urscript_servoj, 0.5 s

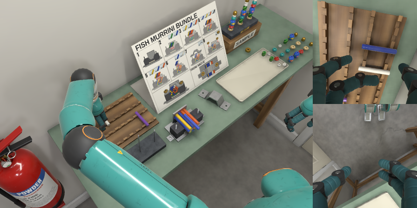R joints 87 64 -60 124 99 -95 -10, 362 -158 166, 0 0 -100, 0 100 0, 50, tips 0 -34 146, 12 33 147, -12 33 147. L joints 100 76 -117 64 -58 67 36, 508 518 70, -1 -1 -100, 77 64 -2, 63, tips 0 72 145, 12 -31 147, -12 15 123. Torso joints 479. Base. Camera -33 358 933, 57 -6 -82, -11 -99 0
servoj([1.5211, 1.1170, -1.0523, 2.1623, 1.7216, -1.6628, -0.1828]) # right
rq_move(155) # right
set_thumb([0.000, -0.034, 0.146]) # right
set_index([0.012, 0.033, 0.147]) # right
set_middle([-0.012, 0.033, 0.147]) # right
servoj([1.7394, 1.3302, -2.0453, 1.1089, -1.0085, 1.1731, 0.6344]) # left
rq_move(129) # left
set_thumb([0.000, 0.072, 0.145]) # left
set_index([0.012, -0.031, 0.147]) # left
set_middle([-0.012, 0.015, 0.123]) # left
set_torso([0.479])
set_base([0.000, 0.000, 0.0000])

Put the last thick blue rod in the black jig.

servoj([1.5232, 1.1171, -1.0511, 2.1629, 1.7226, -1.6642, -0.1816]) # right
rq_move(154) # right
servoj([1.6806, 1.3210, -2.0261, 1.0374, -0.9921, 1.1627, 0.5688]) # left
rq_move(128) # left
set_thumb([0.000, 0.073, 0.146]) # left
set_index([0.012, -0.030, 0.146]) # left
